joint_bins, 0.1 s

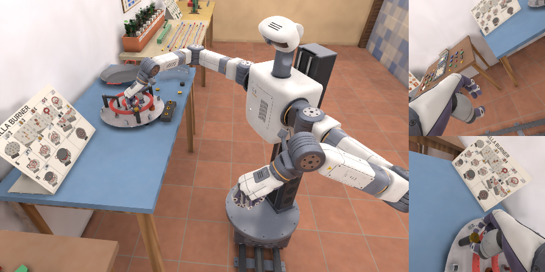R joints 92 68 -85 99 73 -64 32, 602 -372 112, 0 0 -100, 100 2 0, 11, tips 13 28 124, 17 62 126, 7 45 70, -10 42 62, -21 41 56. L joints 84 95 -55 116 102 -78 5, 420 410 223, 0 -1 -100, -94 34 0, 25, tips 15 -27 124, 24 -67 126, 7 -67 126, -10 -40 66, -21 -40 60. Torso joints 564. Base. Camera 709 778 819, -30 -72 -63, -92 39 -1

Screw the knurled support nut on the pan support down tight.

128 128 128 128 128 128 128 0 127 125 129 127 131 129 128 128 128 128 128 128 128 128 128 128 128 128 128 128 128 128 66 128 128 128 128 128 128 128 128 128 128 128 128 128 128 128 128 128 128 128
